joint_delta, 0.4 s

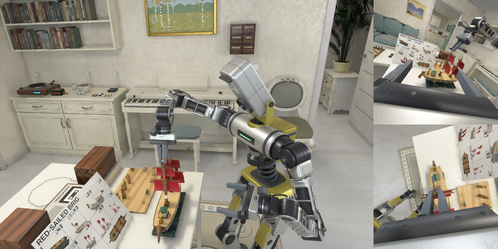R joints 115 41 -99 100 -72 74 4, 476 -110 1110, 21 28 -94, 81 -59 1, 11. L joints -3 24 33 136 -84 73 -26, 374 218 1103, 62 -78 -7, -77 -62 13, 110. Torso joints 420. Base. Camera 808 814 1725, -40 -81 -42, -89 46 -4

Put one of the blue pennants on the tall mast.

R498499500497504502498515 B500500500
